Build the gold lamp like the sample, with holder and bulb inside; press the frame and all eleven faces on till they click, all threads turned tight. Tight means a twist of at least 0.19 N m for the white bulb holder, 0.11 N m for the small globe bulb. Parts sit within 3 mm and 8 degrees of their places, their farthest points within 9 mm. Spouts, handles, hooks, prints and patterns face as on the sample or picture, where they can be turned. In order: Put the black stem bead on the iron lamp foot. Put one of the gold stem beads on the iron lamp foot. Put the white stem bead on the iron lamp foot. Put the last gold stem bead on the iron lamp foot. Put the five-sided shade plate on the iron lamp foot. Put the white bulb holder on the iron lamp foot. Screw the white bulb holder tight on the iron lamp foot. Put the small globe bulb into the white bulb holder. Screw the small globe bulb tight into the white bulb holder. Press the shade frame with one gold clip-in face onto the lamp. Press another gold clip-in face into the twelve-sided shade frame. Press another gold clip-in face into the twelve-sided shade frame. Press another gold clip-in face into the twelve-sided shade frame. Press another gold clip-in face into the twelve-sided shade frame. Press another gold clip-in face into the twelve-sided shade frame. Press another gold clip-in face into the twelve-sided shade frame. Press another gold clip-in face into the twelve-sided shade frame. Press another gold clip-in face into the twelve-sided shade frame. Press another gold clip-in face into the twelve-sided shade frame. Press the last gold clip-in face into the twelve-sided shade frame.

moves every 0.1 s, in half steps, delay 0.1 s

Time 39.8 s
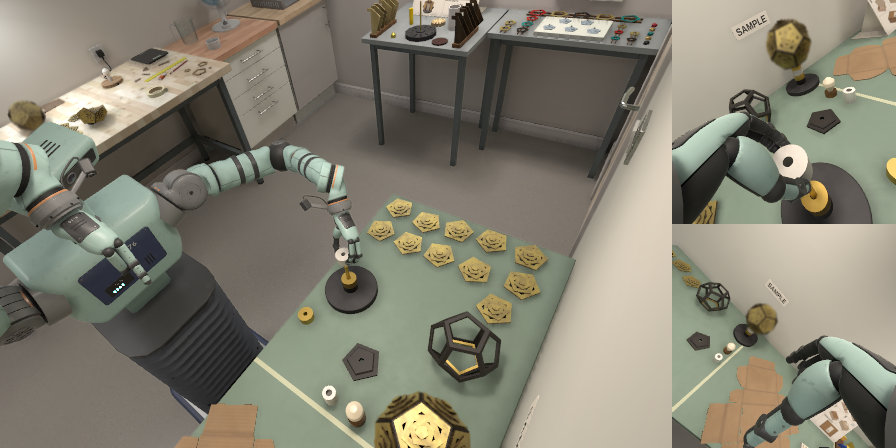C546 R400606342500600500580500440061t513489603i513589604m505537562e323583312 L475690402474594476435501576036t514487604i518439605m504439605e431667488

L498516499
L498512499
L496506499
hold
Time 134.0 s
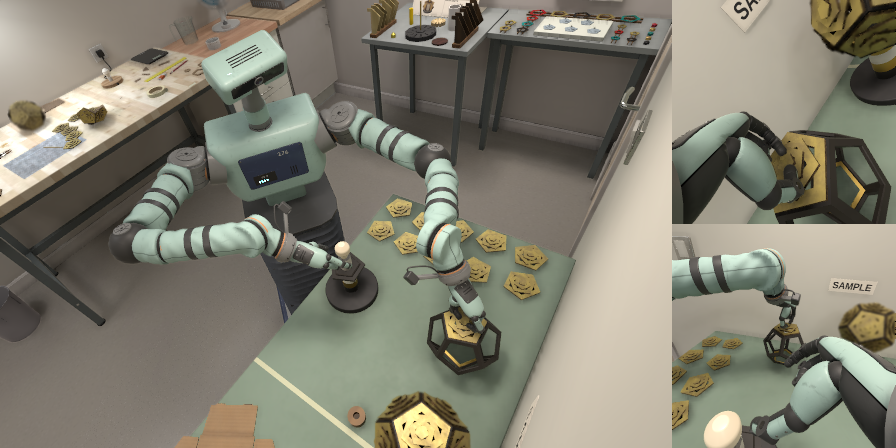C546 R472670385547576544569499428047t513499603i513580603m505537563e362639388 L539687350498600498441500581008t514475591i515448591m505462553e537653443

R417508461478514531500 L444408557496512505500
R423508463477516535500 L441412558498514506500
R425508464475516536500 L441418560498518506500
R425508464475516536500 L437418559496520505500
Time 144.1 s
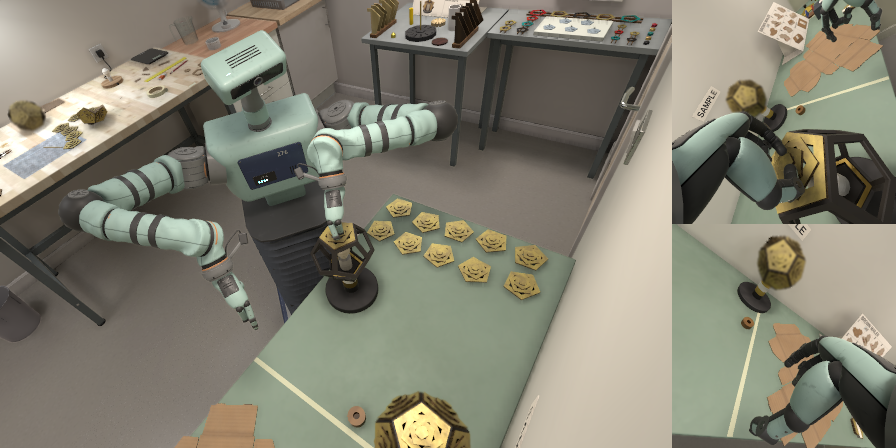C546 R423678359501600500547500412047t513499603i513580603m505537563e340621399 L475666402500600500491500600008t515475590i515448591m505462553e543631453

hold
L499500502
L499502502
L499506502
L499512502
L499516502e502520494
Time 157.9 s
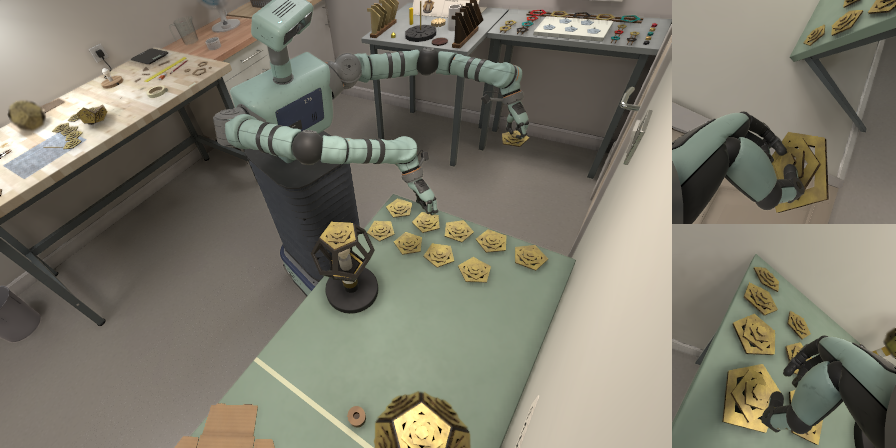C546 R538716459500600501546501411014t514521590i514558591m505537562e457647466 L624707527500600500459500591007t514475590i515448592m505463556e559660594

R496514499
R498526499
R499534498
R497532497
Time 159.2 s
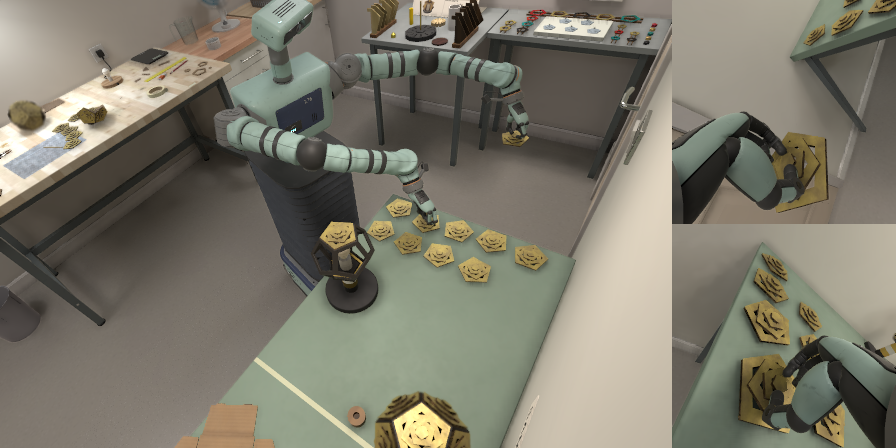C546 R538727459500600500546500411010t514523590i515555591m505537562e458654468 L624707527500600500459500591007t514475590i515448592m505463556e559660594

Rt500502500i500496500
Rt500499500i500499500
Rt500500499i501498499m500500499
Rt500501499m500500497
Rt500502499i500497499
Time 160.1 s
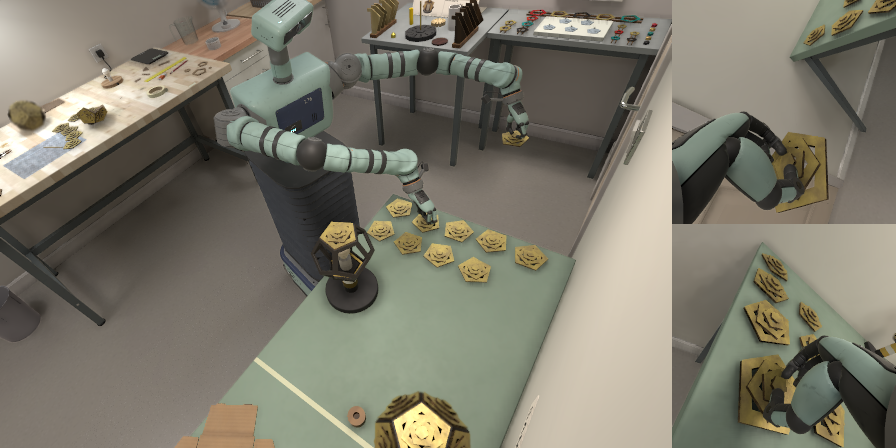C546 R538727459500600500546500411008t515524590i515553591m505537558e458654468 L624707527500600500459500591007t514475590i515448592m505463556e559660594

Rm500500498
R496494501 L492492498
R496488501 L484486491499498504500
R495472503e499496496 L465472477499494512500
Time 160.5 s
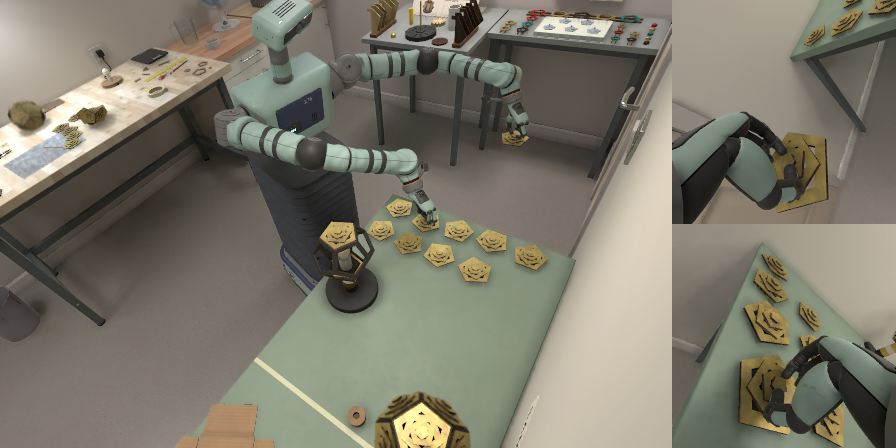C546 R538727459500600500546500411008t515524590i515553591m505537556e458654468 L624707526499600500459500591007t514475590i515448592m505463556e559660594

R491452508 L449458462499490518500
R479428521 L441452454500486529500
R467408536 L439450453498484537500
R459402548 L439450453497482541500
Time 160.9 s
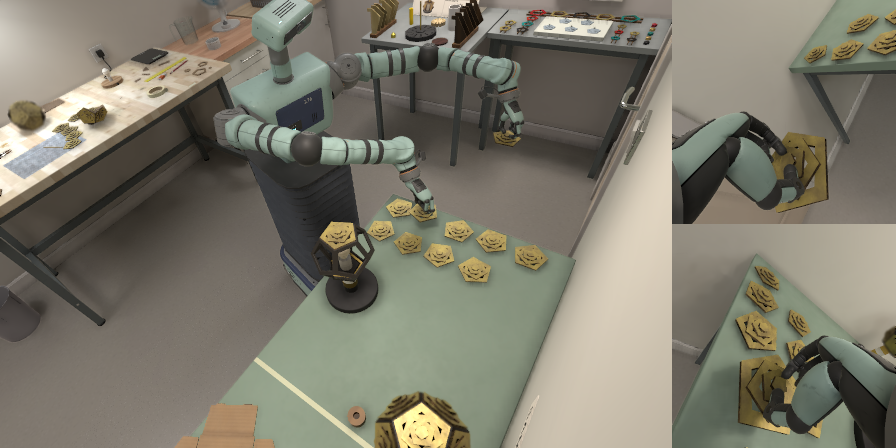C546 R536714462500600500546499411008t514524590i515553591m505537556e456647465 L612698517481598498451493587007t514475590i515448592m505463556e559656593

R455404556 L440452455498480543500
R454408557 L438452455497482539500
R455416554 L439452453497486530500
R465438540 L450462463498492520500
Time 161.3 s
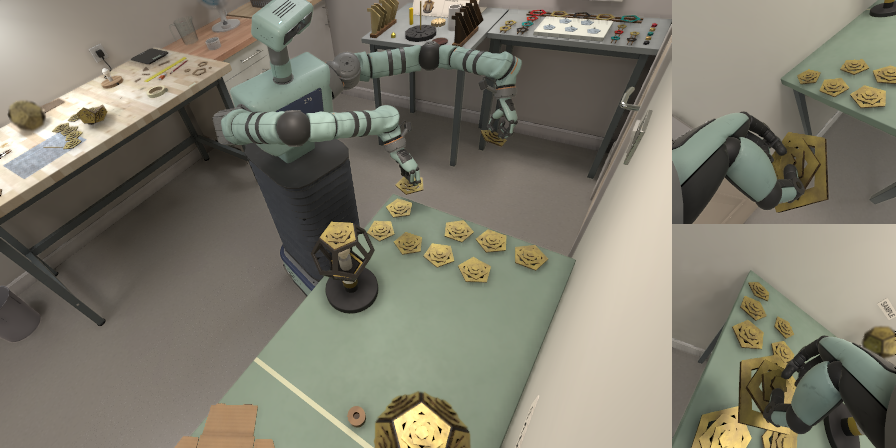C546 R526694474501600499546499411008t514524590i515553591m505537556e452628463 L598688507454588492444478580007t514475590i515448592m505463556e560652588

R478460527 L467474478499496510500
R488480513 L484486489
L494494498499500502500
Li501504498
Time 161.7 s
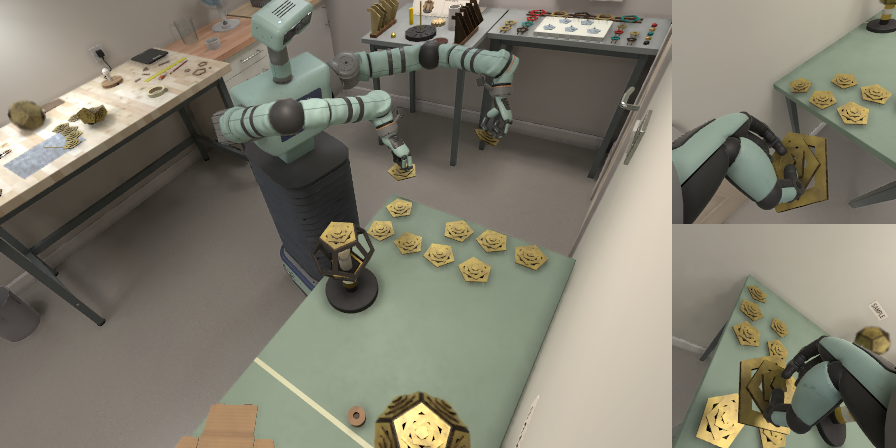C546 R523687479500600500546500411008t514524590i515553591m505537556e449620464 L593684502448585490443475578007t514475590i515448592m505463556e561651585

hold
R496496501
hold
R496496501
hold
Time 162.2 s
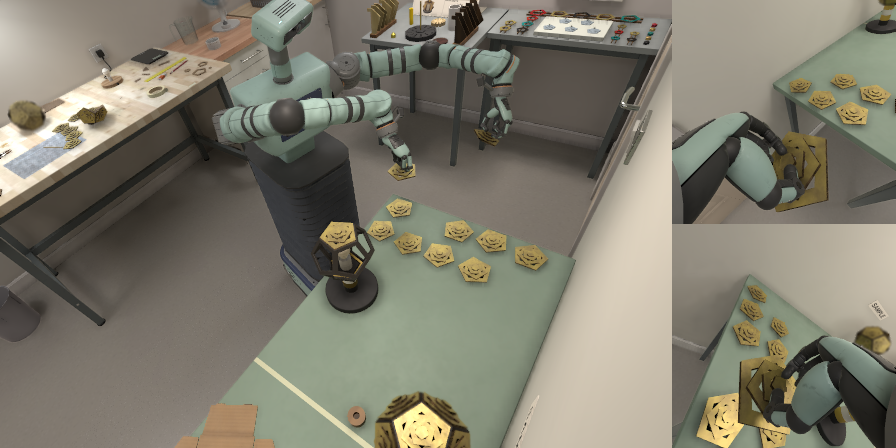C546 R523687479500600500546500411008t514524590i515553591m505537556e449620464 L593684502448585490444474579007t514475590i515448591m505463556e561651585

hold
L496496501 B501500499
B507501490
R496496499 B518501473
R500500494500500500500 B529501456
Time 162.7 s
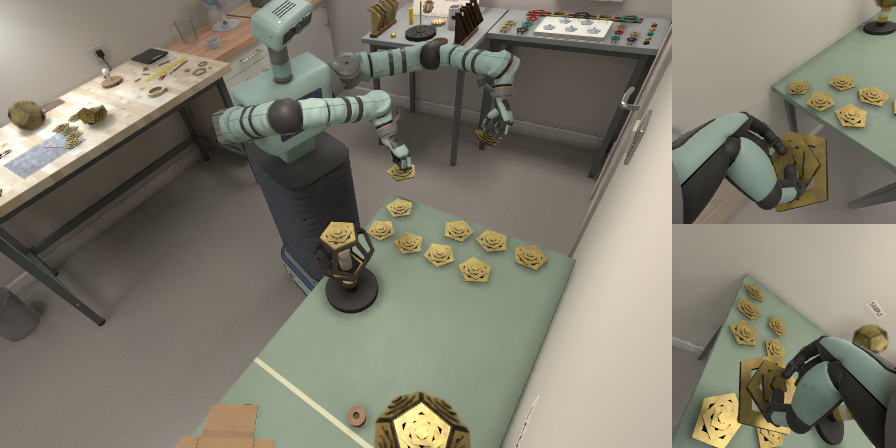C546 R522686476500600499544499410008t514524590i515553591m505537556e449620463 L592683498448585491445475580007t514475590i515448591m505463556e562651583

B536501445
B539501441
B537501445
B530502455
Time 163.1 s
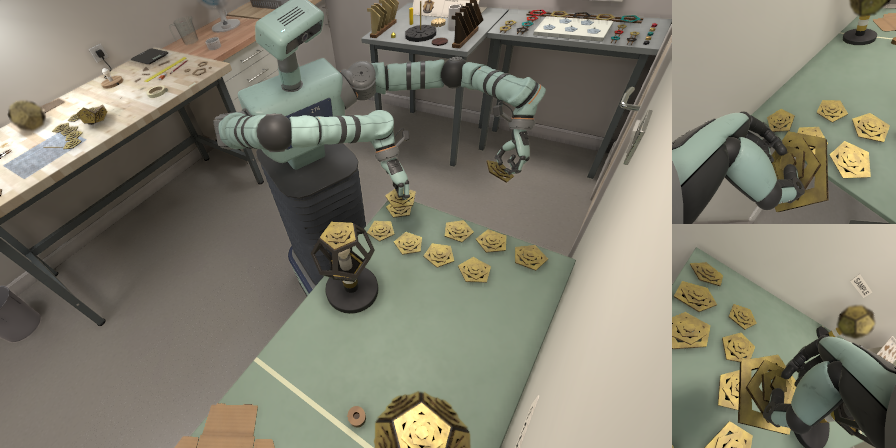C546 R517688446500600500528500404008t514524590i515553591m505537556e443620449 L590685456446584501460474588007t514475590i515448591m505463556e573651549

B519501470
B508500487
hold
hold
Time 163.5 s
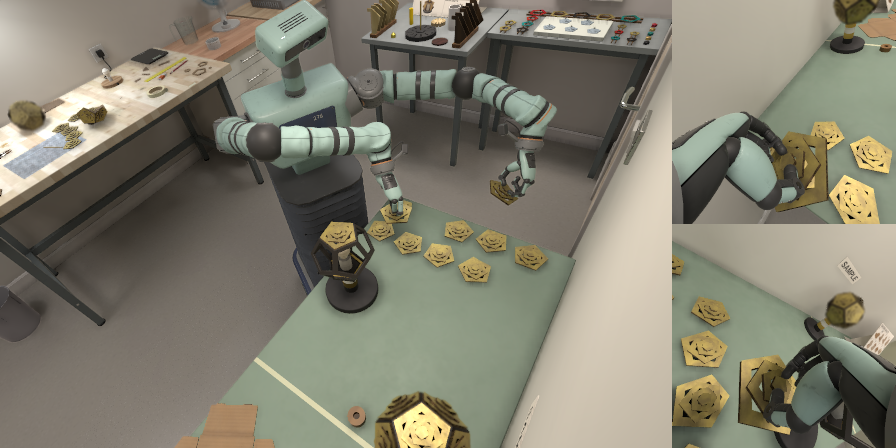C546 R513687435500600500521500402008t514524590i515553591m505537556e438619441 L586684440447585504466474591007t514475590i515448591m505463556e578650530

hold
L500502494
hold
hold
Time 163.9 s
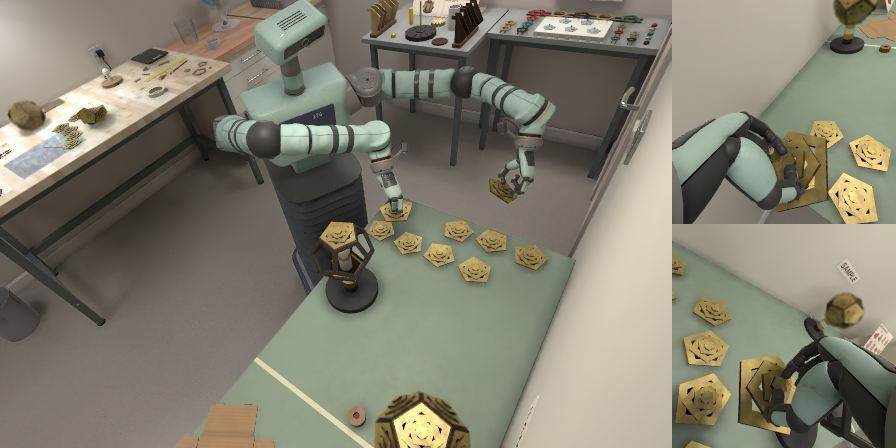C546 R513687436500600500521500402008t514524590i515553591m505537556e438620441 L587684441447585504466474591007t514475590i515448591m505463556e577651529

hold
hold
hold
R498500499 L498500499
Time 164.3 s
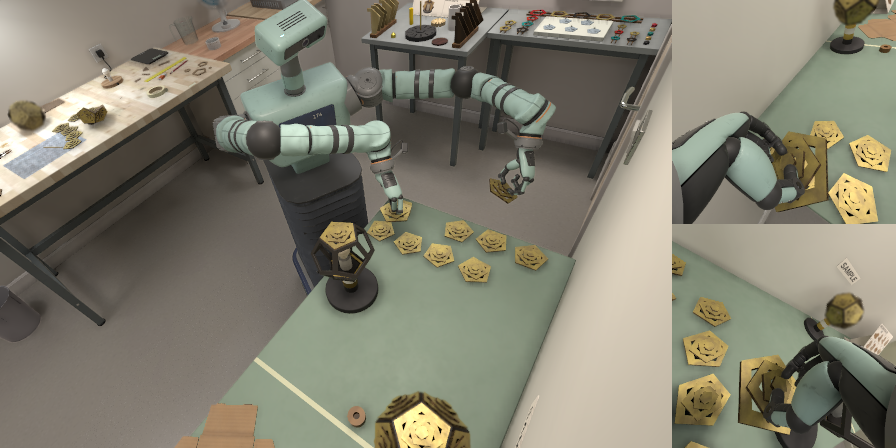C546 R513687436500600499521499402008t514524590i515553591m505537556e438620441 L587684441447585504466474591007t514475590i515448591m505463556e578651529

R499512498e507502504 L498512499e501524490
R498530499502500501500e510506507 L498530499502500501500e505546491
R498544499e513520504 L498546499e509560492
R498550499e513528500 L498550499e510564495
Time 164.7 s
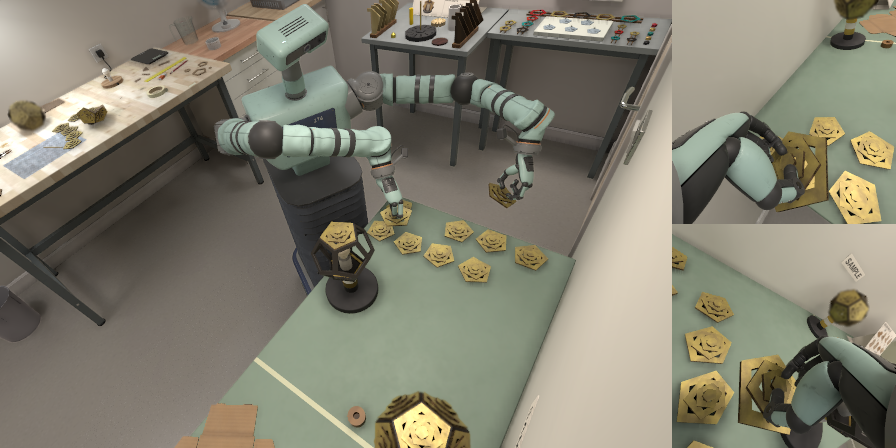C546 R513693436500600500521501402008t514524590i515553591m505537556e439620442 L587690441447584505466473590007t514475590i515448591m505463556e578656529

R498544499e513528500 L498546499e509560498
R495538503e511528499 L495538503e509554498
R494530505e510524501 L494526505e509546498
R497514503498500499500e506518502 L496512505498500499500e509538498
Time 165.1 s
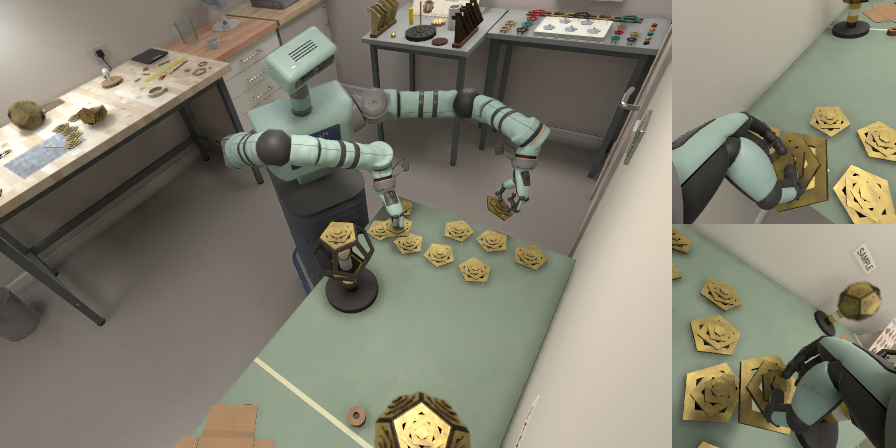C546 R513704436500600500521501402008t514524590i515553591m505537556e442626441 L587701440447584505466473590007t514475590i515448591m505463556e580669529

R497498503e504504507 L496498505e505522497
hold
hold
hold
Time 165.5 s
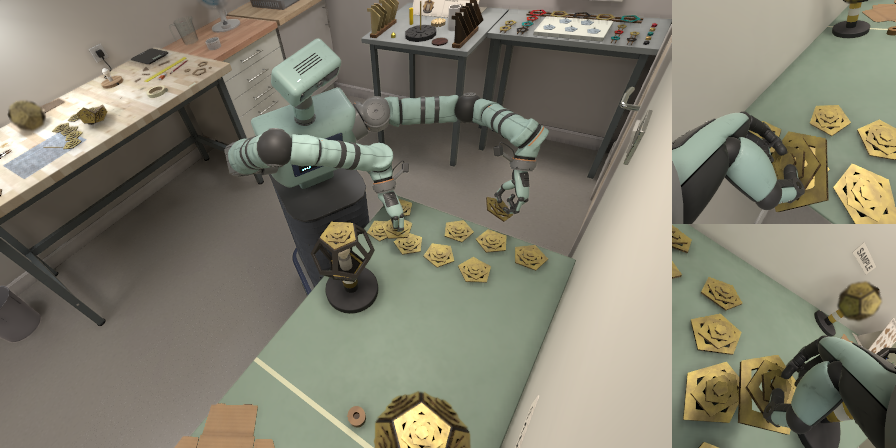C546 R513704436500600500521500402008t514524590i515553591m505537556e442627443 L587701441447585504466474591007t514475590i515448591m505463556e582673530

L498498501
R498500501 L496498499
R491494504502502499500 L490496497
R479486506504504499500 L477490493499500502500
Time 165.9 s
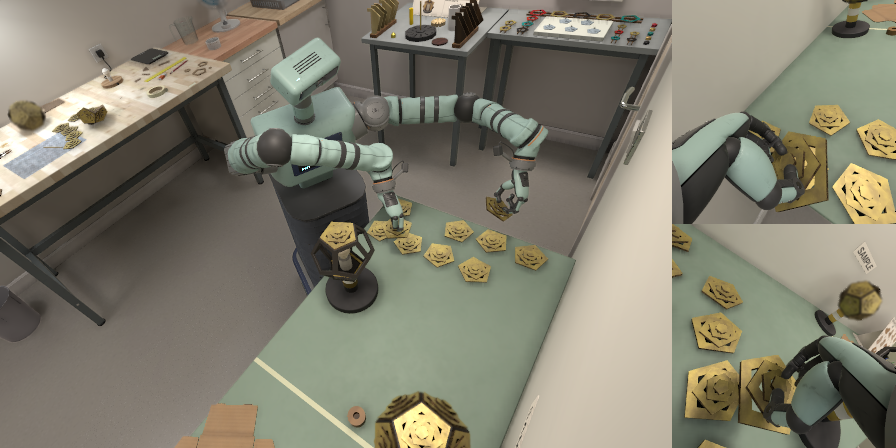C546 R512704436500600500521500402008t514524590i515553591m505537556e442627443 L586701441447584504466474590007t514475590i515448591m505463556e581673530

R455470512513510498500 L447478481501498504500
R432456518522516496500 L420468466502494509500
R418450518531522494500 L402460459502494513500
R413450514537526494500 L394458455503492518500
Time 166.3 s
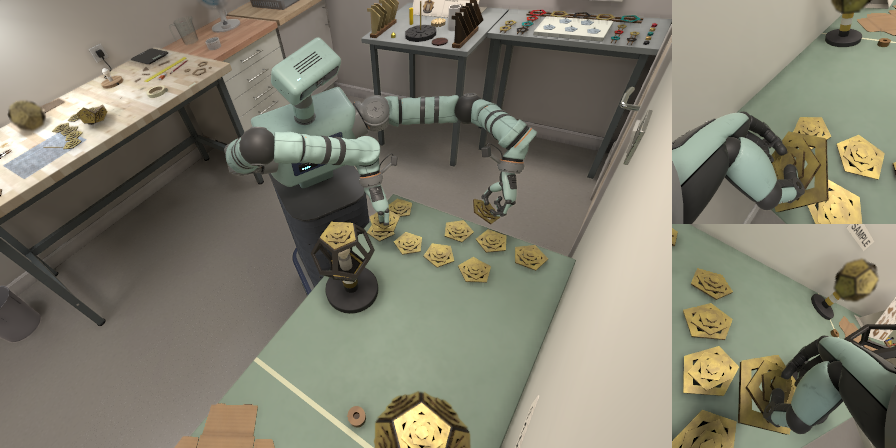C546 R502697439503599512512512401008t514524590i515553591m505537556e433622439 L573696435442582503465472589007t514475590i515448591m505463556e581672527

R416456511541528495500 L394460455504490522500
R423462507543530494500 L398460458505488524500
R429468502546532493500 L400460458505486526500
R431472501548532491500 L398462458504486528500
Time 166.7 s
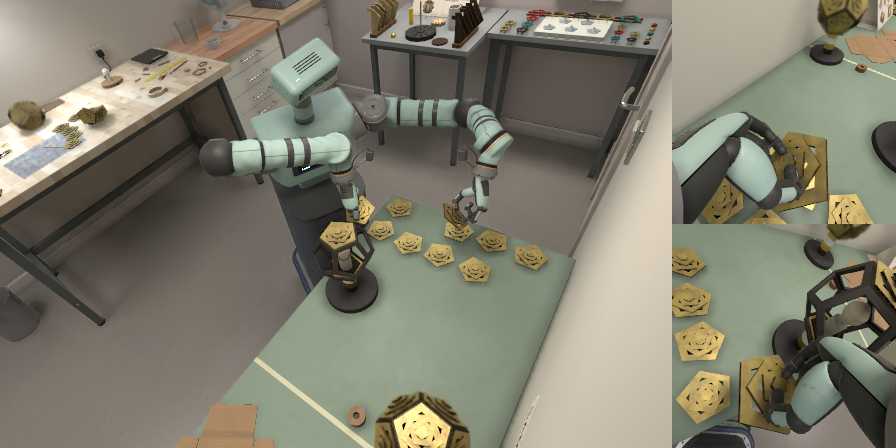C546 R485688442515590540492541409008t514524590i515553591m505537556e411621431 L550687425429571501463462585007t514475590i515448591m505463556e579670517

R432476497548532491500 L396464457504488528500
R435480494548532491500 L395464459505488526500
R438484492549530489500 L393464459505488524500
R440488491551530490500 L393466459505490520500
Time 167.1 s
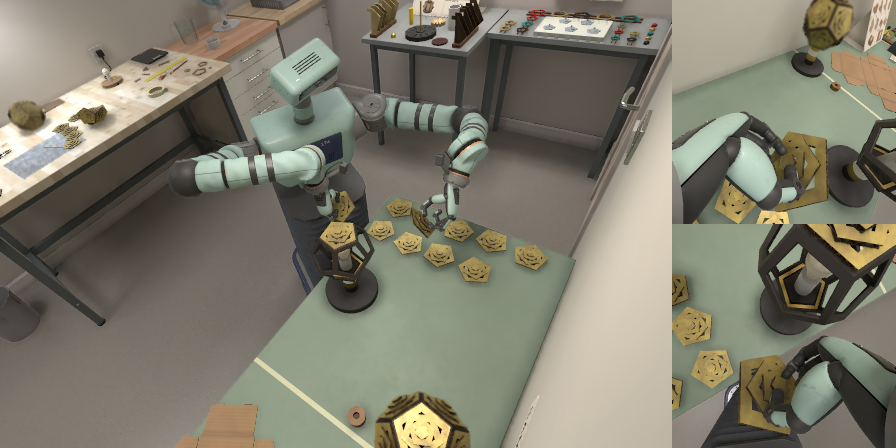C546 R471683442534569563477572434008t514524590i515553591m505537556e390628426 L527679415417555496464451580007t514475590i515448591m505463556e575669505

R441492489551530490500 L395468461502492515500
R444496486551530490500 L401476467501494511500
R447498482549530489500 L429488479500496508500
R447502481549530489500 L459496490t501497499
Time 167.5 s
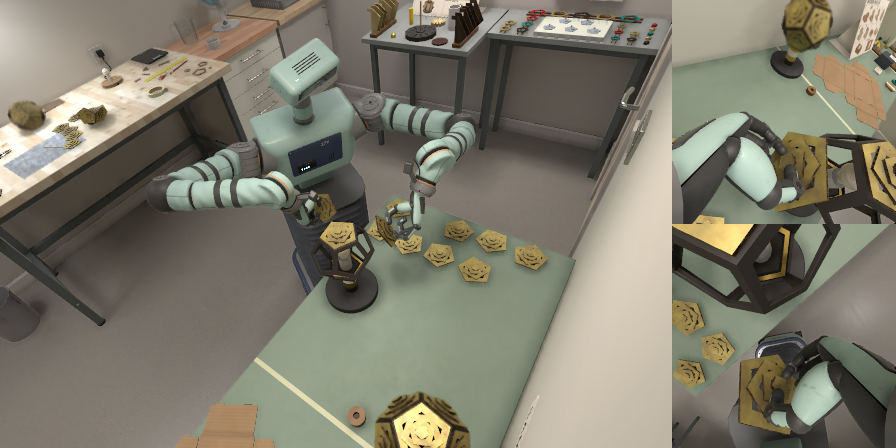C546 R459681439555538574473592472008t514524590i515553591m505537556e370639427 L504674406412546493466445576007t514475590i515448591m505463556e567667492

R452506478551528490500 L484498499
R456510473551528490500
R459516469549528489500e463524518 L501498502
R462520466549528489500e473524513
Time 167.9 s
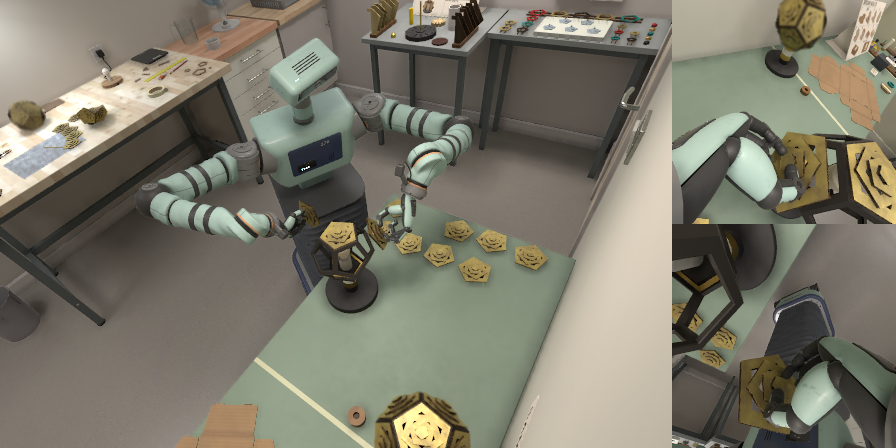C546 R449682433574505568480597516008t514524590i515553591m505537556e356647432 L501674405411545492466445576007t515476591i515448591m505463556e565667489

R466524461551526490500
R471530456548526491500
R479534450548526491500
R487538444548524491500
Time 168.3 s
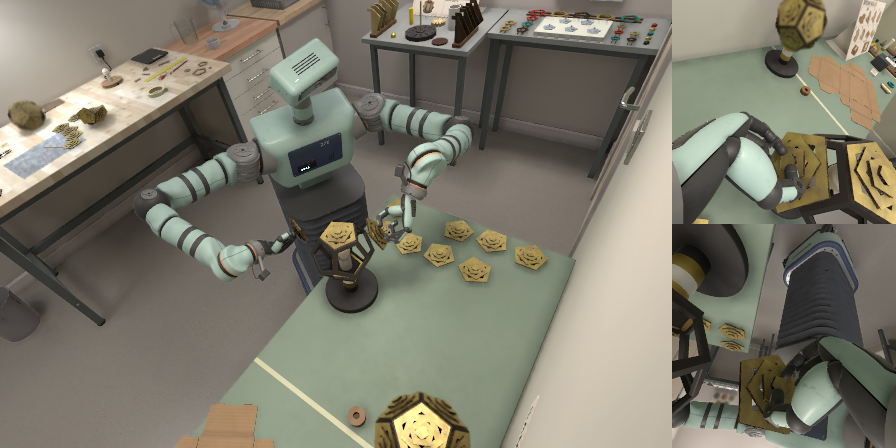C546 R442688422585476547494584554008t514524590i515553591m505537556e350653434 L501674405411545492466445577007t515476591i515448591m505463556e565667489

R497542439544524492500
R511542434542522493500
R530536440537520494500
R545524453530516496500e550540465
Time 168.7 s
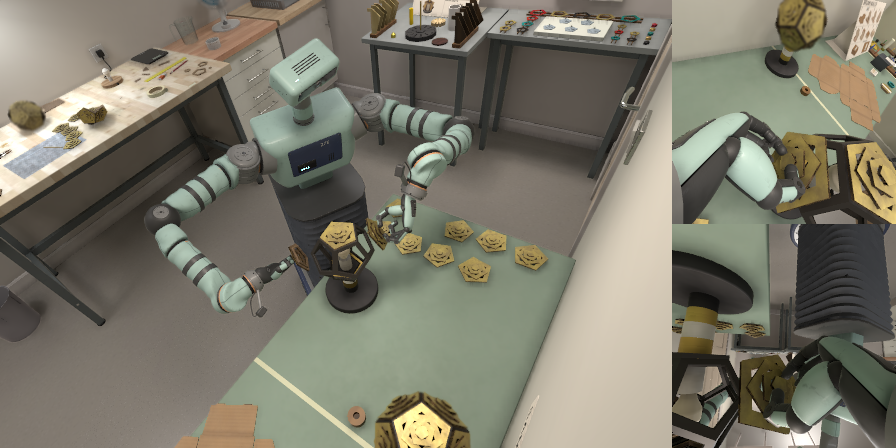C546 R443697407589459520510561579008t514524590i515553591m505537556e354663429 L501674405411545492466445576007t515476591i515448591m505463556e565667489

R541506474520510497500
R529494494511506499500
R514492502504504499500
hold
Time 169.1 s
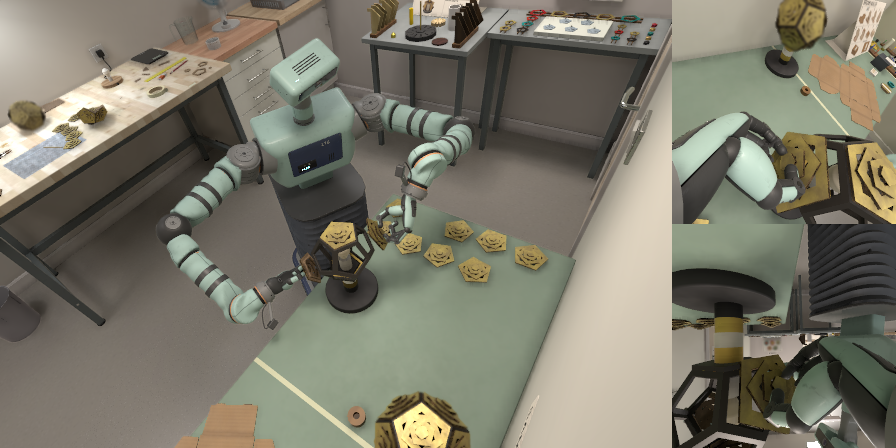C546 R450699401589455508517549585008t514524590i515553591m505537556e361669424 L501674405411545492466445577007t515476591i515448591m505463556e565667489

hold
hold
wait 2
R503496505i501496498 L501496502
R505496506 L503498503
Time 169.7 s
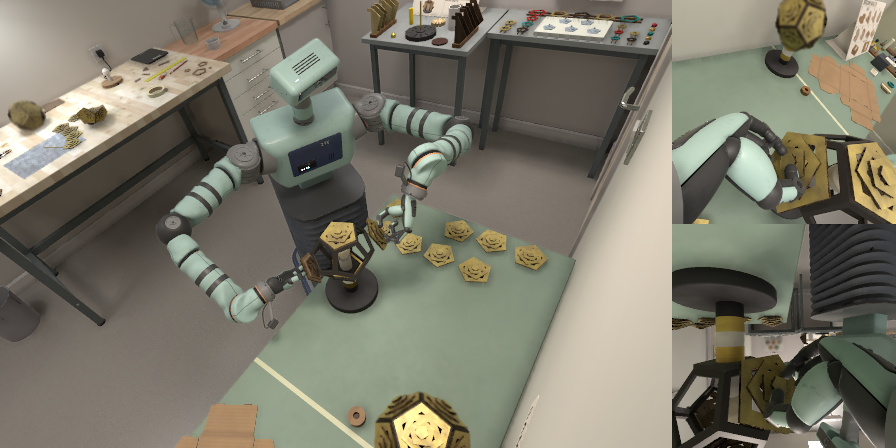C546 R450699401589455508517549585008t514524590i515553591m505537556e361669424 L501674405411545492466445577007t515476591i515448591m505463556e565667489

hold
hold
R501496502
hold
R503496503 L498498501499500502500
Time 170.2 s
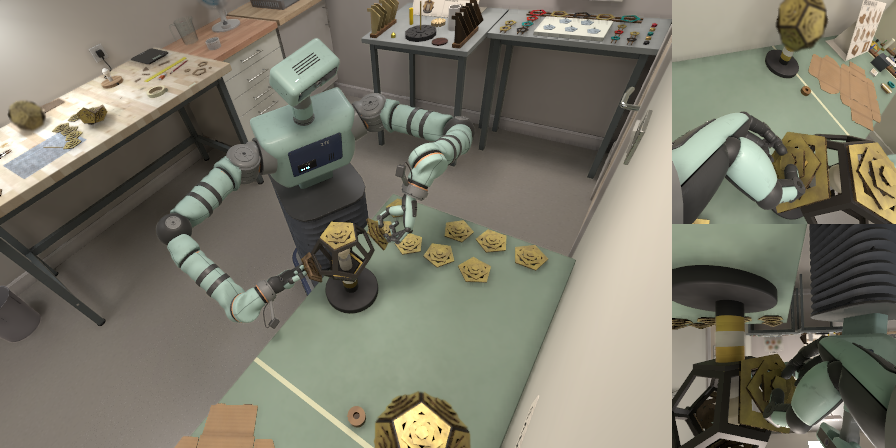C546 R451699401589455508517549585008t514524590i515553591m505537556e361669424 L501674405411545492466445577007t515476591i515448591m505463556e565667489

R508492502502500501500 L492500500499500504500
R514488502 L485502500498500508500
R520484504502502499500 L477506500495500509500
R522484504504502499500 L474508497493498508500
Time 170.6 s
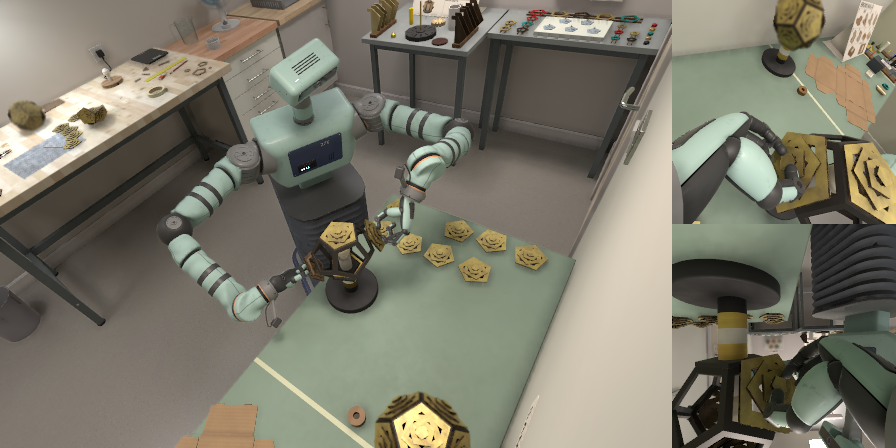C546 R453697401589455507518548586008t514524590i515553591m505537556e362668424 L499675405409541492468445577007t515476591i515448591m505463556e565669489

R518486503 L480506498
R513488504 L485504502499500502500
R513490504 L487504502
R513492504 L487504502
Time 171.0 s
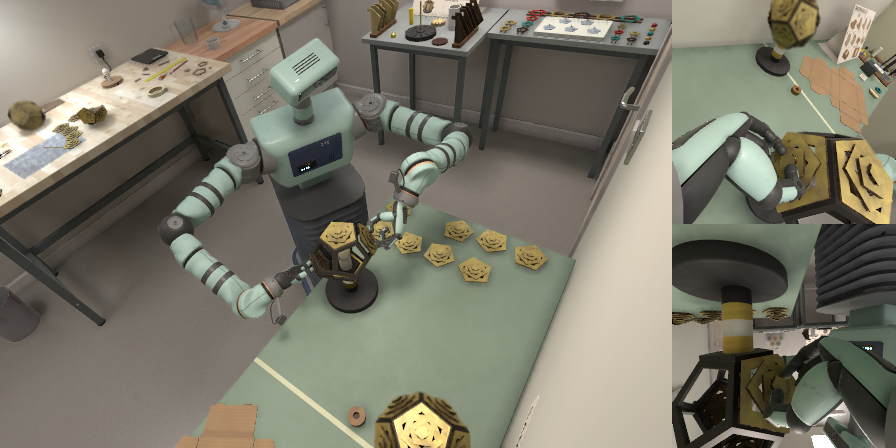C546 R457695401589455506518547586008t514524590i515553591m505537556e363668423 L494677404408538491469446578007t515476591i515448591m505463556e564671488

R513490504 L487504502
R512490503 L489502501
R513490504 L489502503
R512490503 L487502502
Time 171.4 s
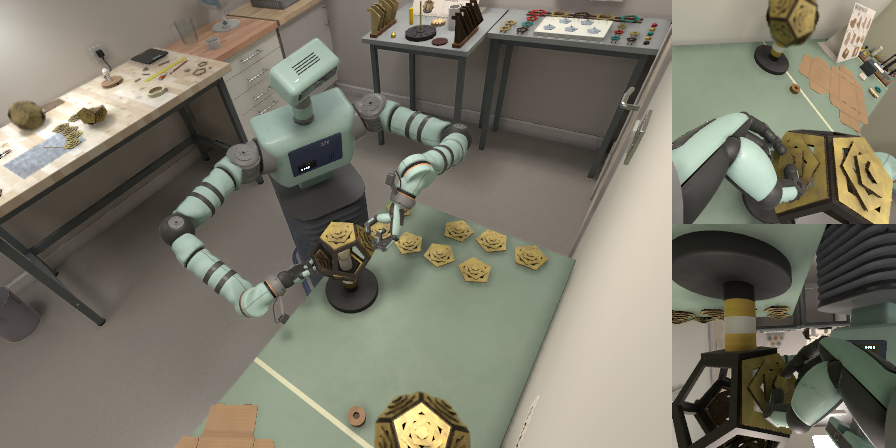C546 R459694401589455506518547586008t515524590i515553590m505537556e364668423 L493677404408538490469446578007t515476590i515448591m505463556e563672487

R512490503
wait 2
R512490508500506500500t500504499 L488504499499508502500t500496500
R511490512500512500500t500506499i500494499m500501499 L489504495499514502500t500494499i501506499m500499499
R512490516501516498500m500501498 L488502490500520500500m500499498
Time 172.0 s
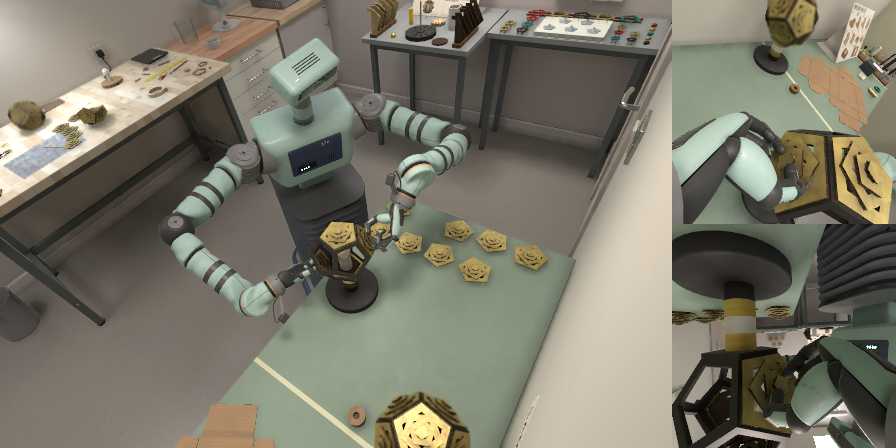C546 R459694402589456504520547586008t515524590i515553590m505537556e364668423 L493678403408538492471446579007t515475590i515448590m505463556e563672487

R511490518499522498500i501493499e483492510 L486502490500524500500
R510490515498520499500m500500498e487488509 L484502491500520500500m500500498
R511490514500514500500 L485502496500516500500
hold
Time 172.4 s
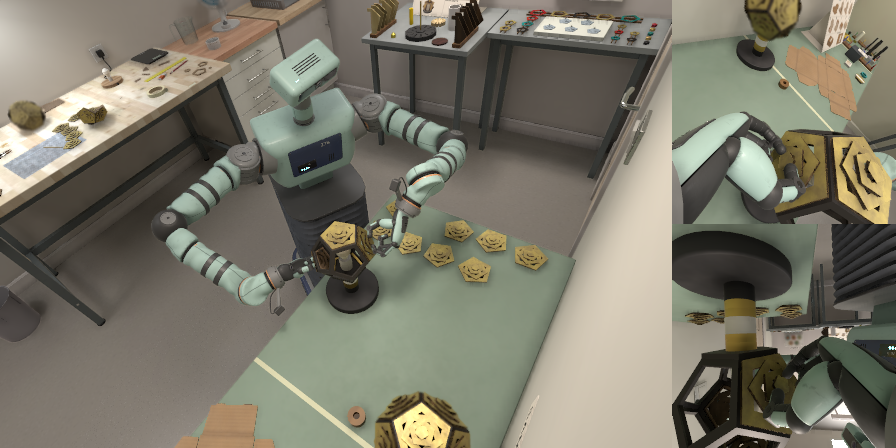C546 R459694404589455491532547582009t515524590i515553590m505538554e358666426 L493678401407538505482446582008t515475590i516448590m505462554e559673483

R511490505
R511490505
hold
hold
R503494505t500505499i500495499 L494498505t500495499i500505499
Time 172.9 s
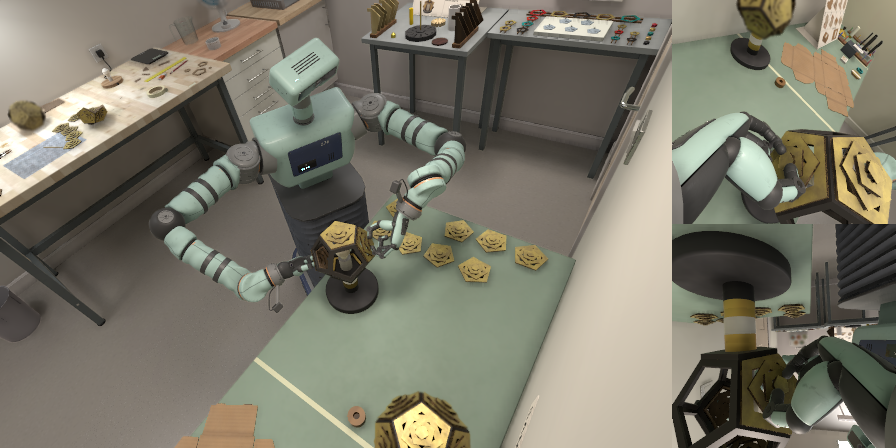C546 R459694404589455488534547582009t515524590i515553590m505537553e357665427 L493678400408538508485446583008t515475590i516448590m505463553e558673482

R496498505t500502500i500498500 L503496503t500498500i500502500
R496498505t500499500i500501500 L503496503t500501500i500499500
Rt500498499i500502499 Lt500502499i500498499
Rt500498499i500503499 Lt500503499i500497499
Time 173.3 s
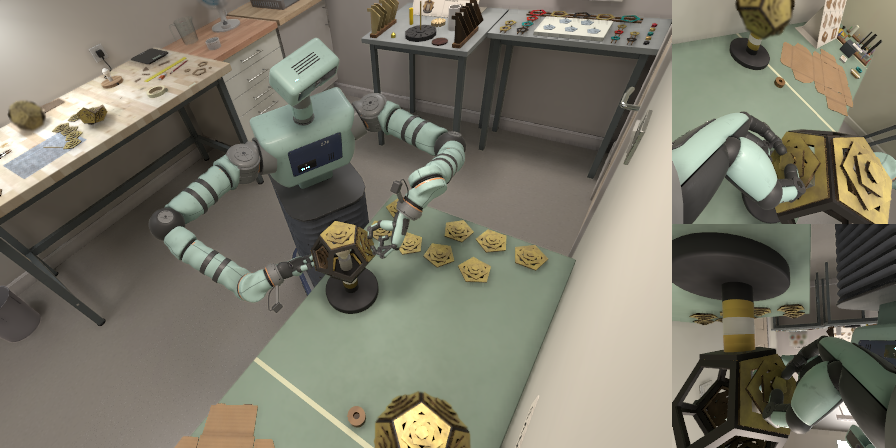C546 R458695405589455489534547582009t515523591i515553591m505537553e357665427 L493677400408537509486446583008t515476590i515447591m505463553e558673481

R499498502 L503496503t500502500i500497500m500500501
Ri500502500m500499503 Lt499501501i499497501m500501504
Ri499502501m500500505 Lt499501501m500500505
Rm500500505 Lm500500505
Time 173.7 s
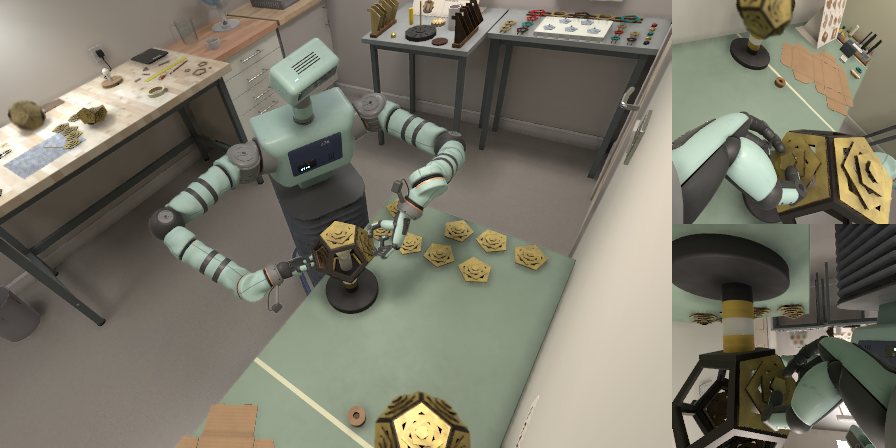C546 R458695405589455489534547582012t515522590i515556590m505537554e357665427 L493677400408537509486446583012t515478590i515444591m505463556e558673482

Rt499500501m500500505 Lm500500505
Ri500501501m500500505 Li500499500
Re493526502 Lm500500503
Re485548508
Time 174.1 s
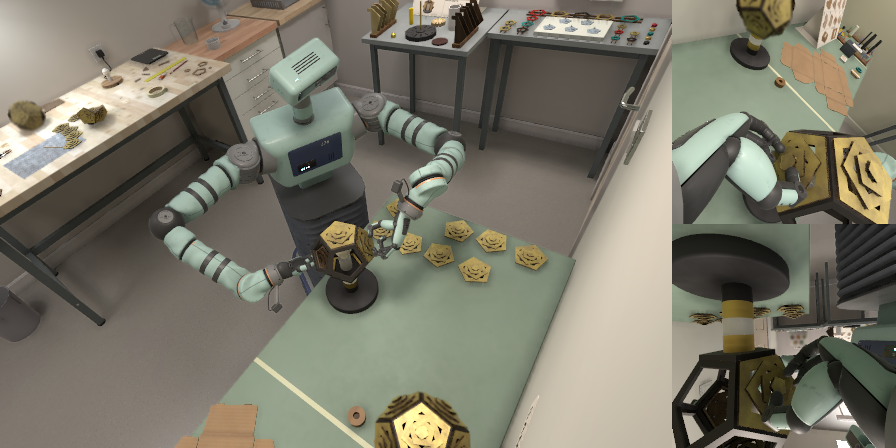C546 R458695405589455489534547582013t514522591i514557591m505537561e357665427 L493677400408537509486446583013t514479591i514443591m505463561e558673482

Rm500500501e484560512 Lm500500501
Re486560513
Re490566514 L499498504
Re494566515
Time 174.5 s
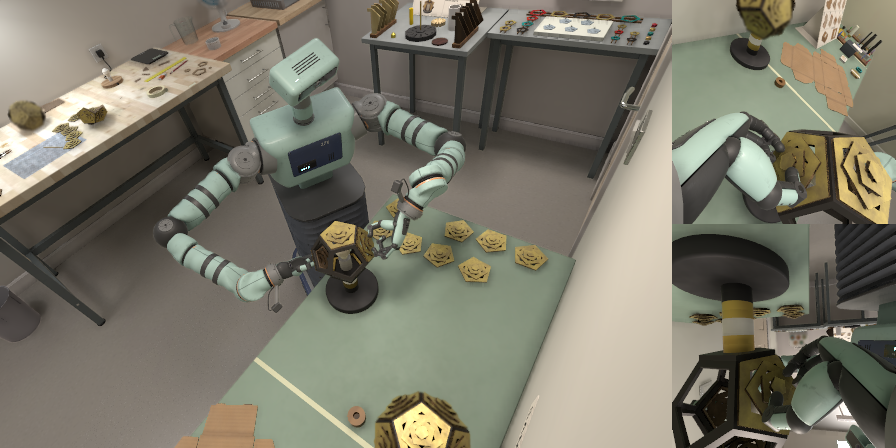C546 R458695405589455489534547582013t514522591i514557592m505537562e353677430 L493677400408537509486446583013t514479591i514442591m505463562e558674481

Re499568516
R501496504e503574518
Re509578519
Re517580520
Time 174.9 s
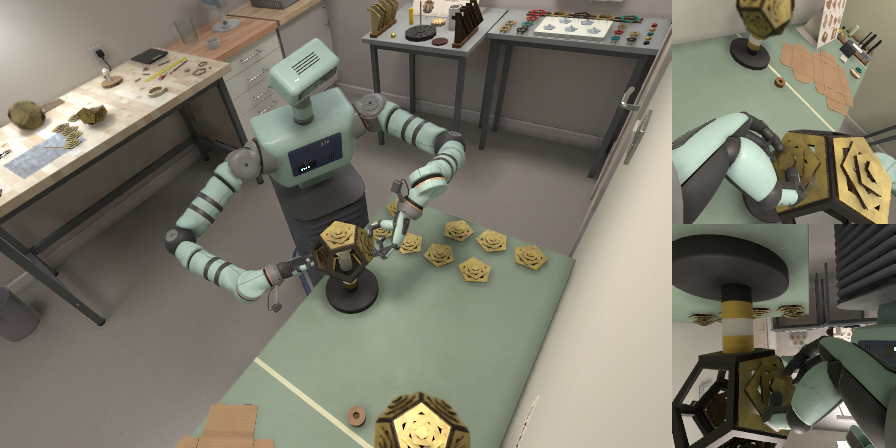C546 R458695405589455489534547582013t514522591i514557592m505537562e351691434 L493677400408537509486446583013t514479591i514442591m505463562e558673481

R501494502e525580522
Re533580524
Re539578524
R499496502e531552515
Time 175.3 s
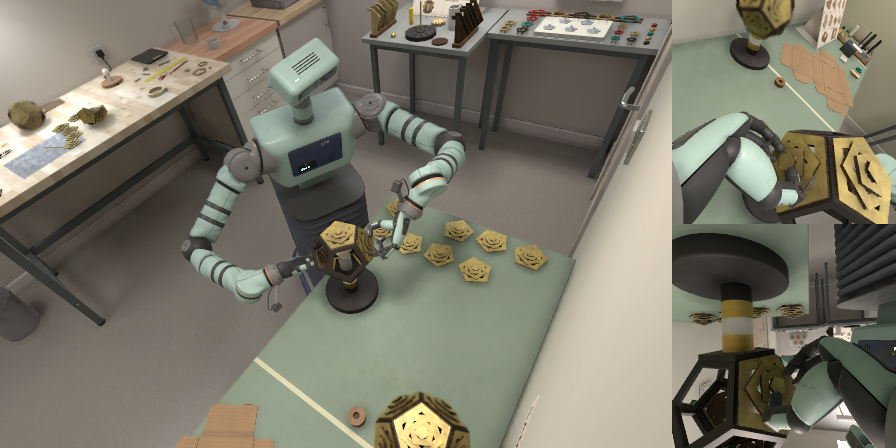C546 R458694405589455489534547582013t514522591i514557592m505537562e356709439 L493677400408537509486446583013t514479591i514442591m505463562e558673481

hold
hold
R501498502
hold
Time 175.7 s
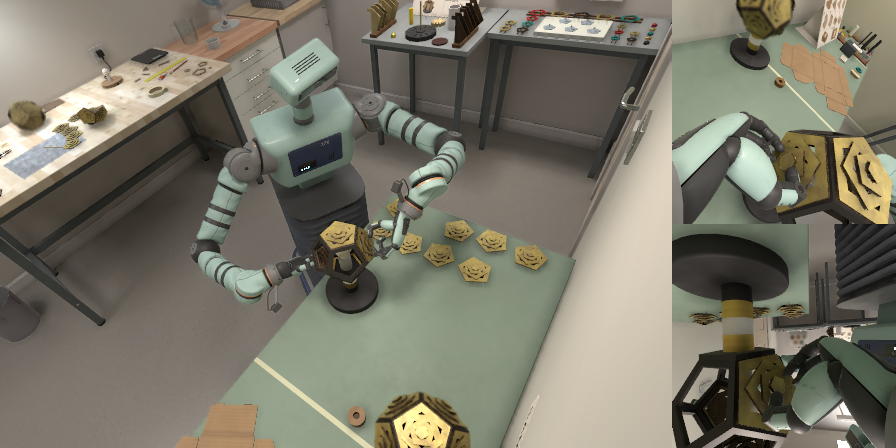C546 R458695405589455488534547582013t514522591i514557592m505537562e359715442 L493677400408537509486446583013t514479591i514442591m505463562e558673481

Re510512501
Re526532510
Re541548516
Re551550519
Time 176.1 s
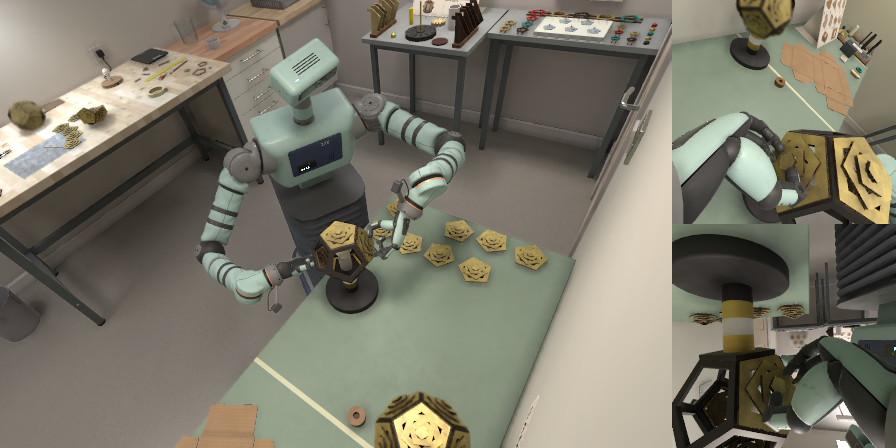C546 R458695405589455489534547582013t514522591i514557592m505537562e362719443 L493677400408537509486446583013t514479591i514442591m505463562e558674481

R499496504e547542516 L503496503
R494498505e524522511 L508492502
R482504505 L520490502
R455510510505500497500 L545486503499502496500
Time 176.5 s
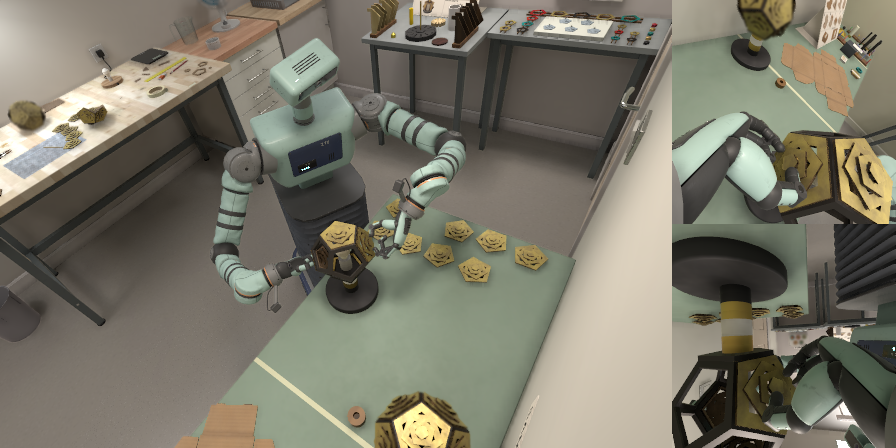C546 R457695405589455489534547582013t514522591i514557592m505537562e369727447 L495677400408538509486446583013t514479591i514442591m505463562e558673481

R433506522511500497500 L572488504498502491500
R426480539520498497500 L593500510498502487500
R431452551524496497500 L605516518495502480500
R443430559528494496500 L608524521495502476500
